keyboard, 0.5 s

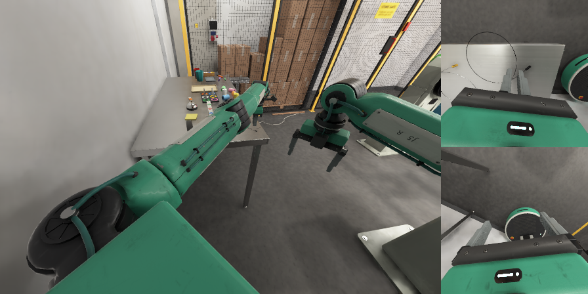R 291 339 347, 0 100 0, 77 0 -64, 110. L 204 453 774, 4 100 7, -3 7 -100, 13. Camera 1294, 0 64 77, 100 0 0

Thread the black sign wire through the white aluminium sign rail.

L> f12 w1
